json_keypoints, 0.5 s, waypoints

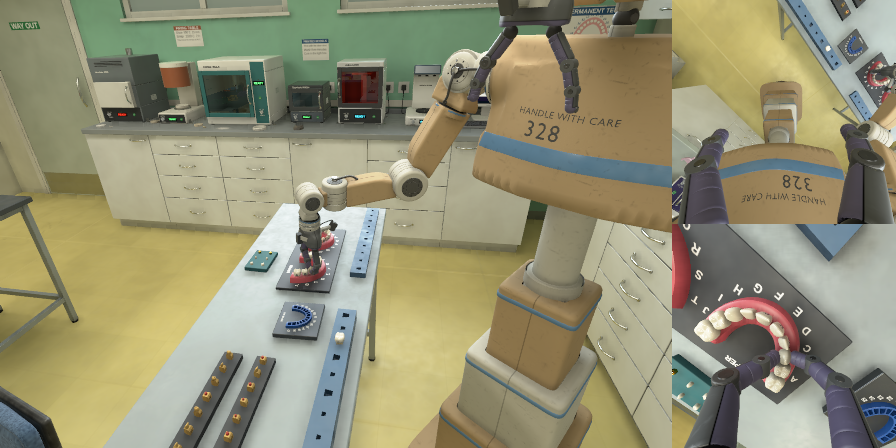R 331 -539 47, -2 -10 -99, 22 97 -10, 7, tips 0 -11 145, 0 13 146. L 281 -43 575, 0 0 -100, 0 -100 0, 126, tips 0 75 146, 0 -74 147. Base. Camera 880 217 679, -58 -67 -46, -75 67 -3
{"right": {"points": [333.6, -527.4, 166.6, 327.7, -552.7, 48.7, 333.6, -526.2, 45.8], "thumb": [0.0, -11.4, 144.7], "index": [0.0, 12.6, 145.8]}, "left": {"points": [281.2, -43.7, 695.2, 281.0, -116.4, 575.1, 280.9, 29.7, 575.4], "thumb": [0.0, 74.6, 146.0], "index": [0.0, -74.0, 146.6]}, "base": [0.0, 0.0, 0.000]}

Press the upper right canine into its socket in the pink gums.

{"right": {"points": [333.1, -526.1, 154.7, 328.2, -547.9, 36.4, 332.4, -528.5, 34.3], "thumb": [0.0, 13.6, 130.5], "index": [0.0, -26.2, 120.7]}, "left": {"points": [280.7, -41.1, 695.4, 280.3, -113.9, 575.2, 280.2, 32.2, 575.6]}, "base": [-0.1, 0.0, 0.000]}
